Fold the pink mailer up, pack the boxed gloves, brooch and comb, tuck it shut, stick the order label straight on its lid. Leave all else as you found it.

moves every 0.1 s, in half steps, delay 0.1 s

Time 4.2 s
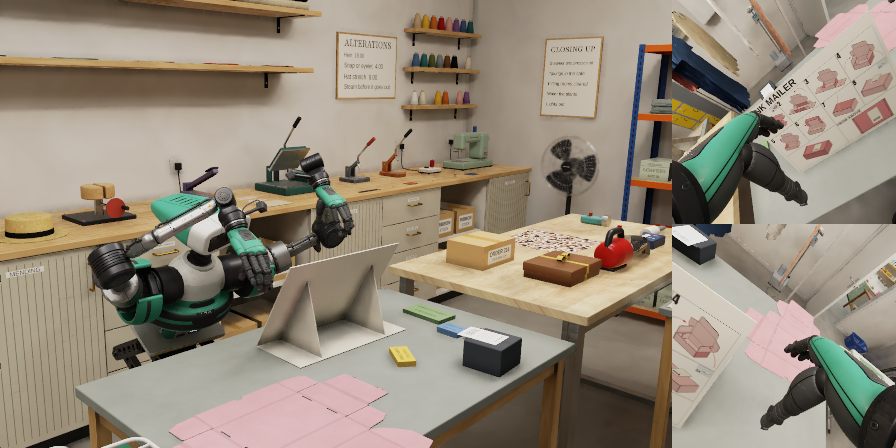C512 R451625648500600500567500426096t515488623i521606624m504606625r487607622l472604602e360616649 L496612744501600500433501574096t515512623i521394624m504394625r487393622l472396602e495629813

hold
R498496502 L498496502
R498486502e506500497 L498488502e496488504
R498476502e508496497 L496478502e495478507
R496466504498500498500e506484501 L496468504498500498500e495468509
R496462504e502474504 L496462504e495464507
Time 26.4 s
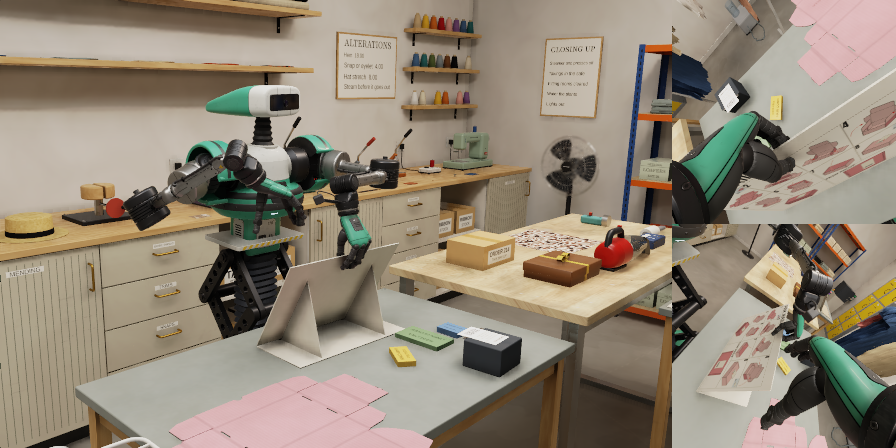C512 R464590659507600505581492558096t515488623i521606624m504606625r487607622l472604602e377584672 L508623691474592528437462567005t515466625i524447626m506447626r490460565l478461559e540572773

Lt502477492i498507496m499507495r500500497l501500497
Lt503471487i497510495m499510494
L500502500t503474489r500500497l501500497
Li498510495r500500497
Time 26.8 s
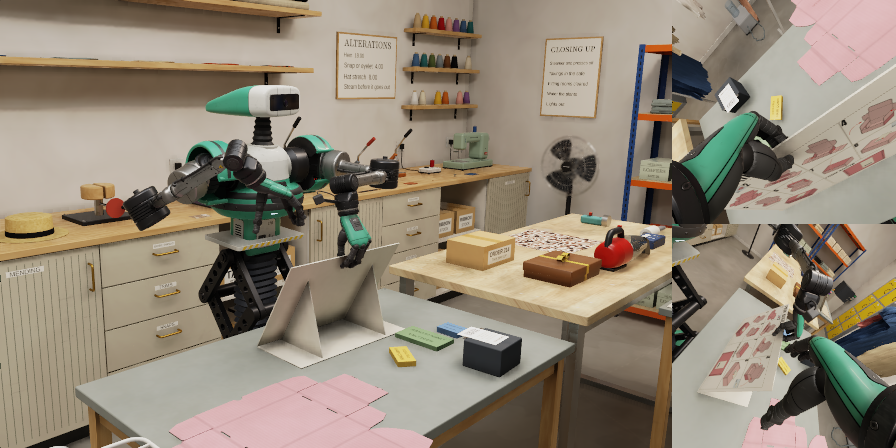C512 R464590659507600505581492558096t515488623i521606624m504606625r487607622l472604602e377584672 L507623691474592528437462567000t515462623i523449624m505449623r490460563l479461557e540572773

Ll501499498
Lr500500497l500500498
Ll500500498
hold
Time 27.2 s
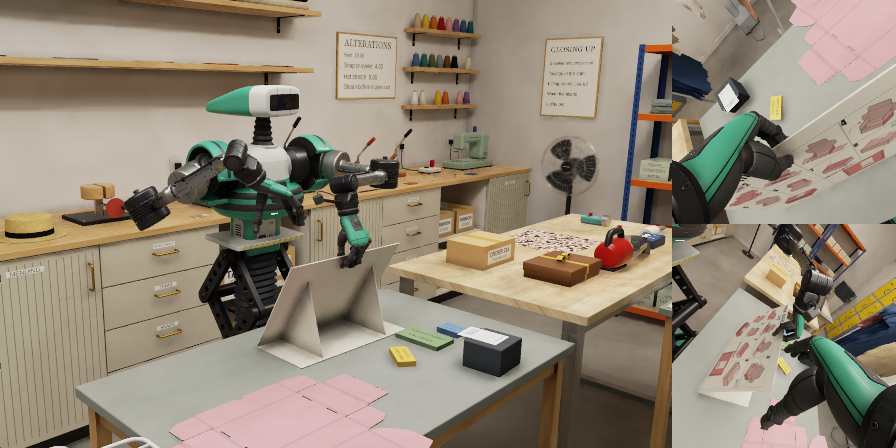C512 R464590659507600505581492558096t515488623i521606624m504606625r487607622l472604602e377584672 L507623691474592528437462567000t515461624i523449624m505449623r490460560l479461554e540572773

L499502516500498500500r500499498l500499498
L494502547500492500500
L492502571500488500500
L495502579500488500500t502477489i497511495m500510495r499499499l500499499
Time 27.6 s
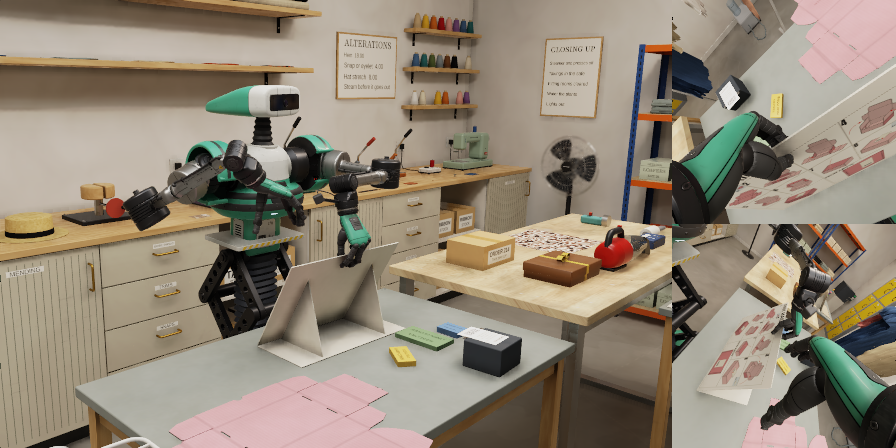C512 R464591659507600505581491558096t515488623i521606624m504606625r487607622l472604602e377584672 L507623695473593527435462566000t515461623i524448624m505448623r490459557l479460552e542572776

L503502578502486500500
L513502575502486500500
L523502572502484502500r500498499l500499500e528496564
L531502572502484502500
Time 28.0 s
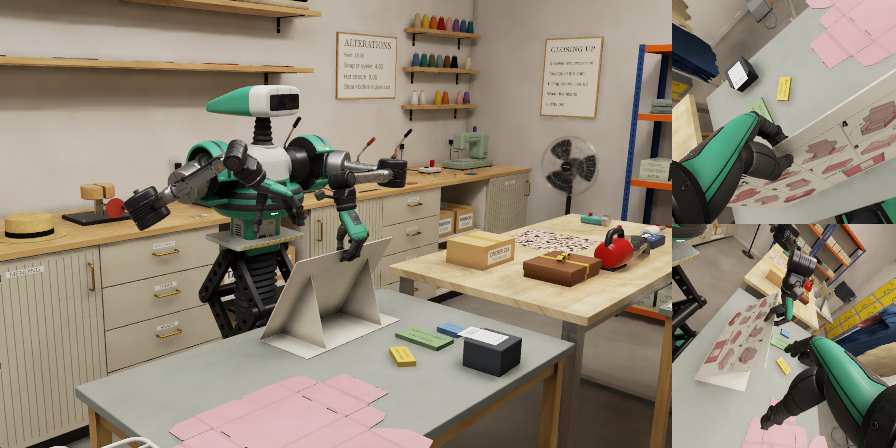C512 R464590659507600505581491558096t515488623i521606624m504606625r487607622l472604602e377584672 L508623710471593523429463560000t515461623i523448624m506448624r490459556l478459551e548573788

L535500571502482500500
L535500571502482500500
L535500571502482500500
L535500571502480500500
